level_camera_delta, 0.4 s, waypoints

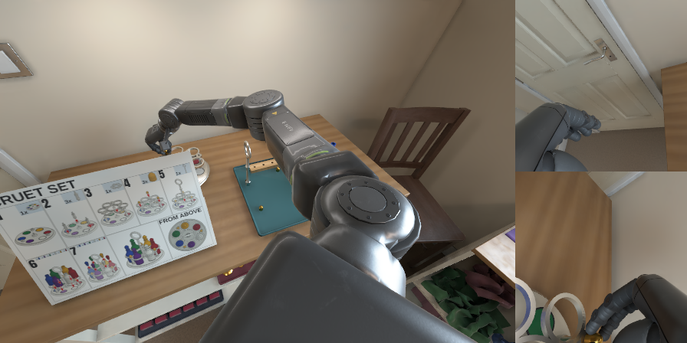R -349 514 582, 0 95 30, -100 0 2, 6, tips 15 36 125, 24 56 125, 7 58 125, -10 43 56, -22 42 51. L -577 145 78, 0 100 0, 81 0 -59, 96, tips 15 12 123, 21 -106 124, 4 -106 125, -13 -107 122, -28 -104 102. Base. Head -54 46. Camera 604, 2 73 68, 100 -2 0

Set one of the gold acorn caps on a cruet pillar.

R500500500500497500504t500498500i500502500m500501500r500500499l501500500 L500500501500500500500 B500499500 E501500
